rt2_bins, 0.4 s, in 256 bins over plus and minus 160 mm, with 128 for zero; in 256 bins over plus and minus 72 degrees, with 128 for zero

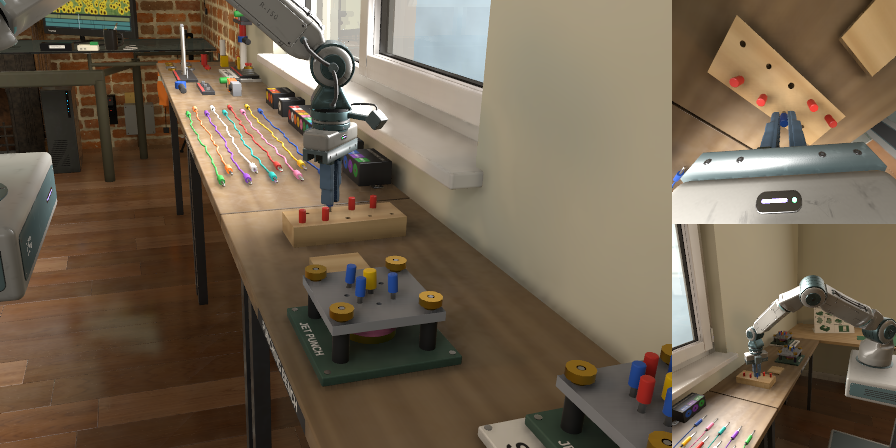R 612 181 64, 0 0 -100, -68 -74 0, 11. Base. Camera 327 -883 428, 25 90 -35, 96 -26 2

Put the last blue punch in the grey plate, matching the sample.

0 128 127 149 128 128 128 255 128 128 128
